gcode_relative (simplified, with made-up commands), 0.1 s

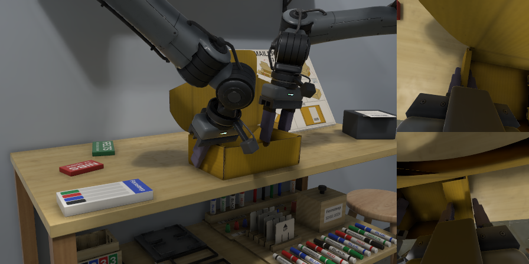R 326 -96 58, 13 8 -99, 1 -100 -8, 45. L 346 100 24, 58 0 -82, 0 -100 1, 13. Base. Camera -326 535 254, 83 -52 -21, -54 -84 0

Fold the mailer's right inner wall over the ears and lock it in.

T1 G91 G1 X2.0 Y-0.8 Z-2.2 A-0.2 B-3.4 C-0.2 S33.7
T2 G91 G1 X0.0 Y0.0 Z0.0 A0.0 B0.0 C0.0 S3.8
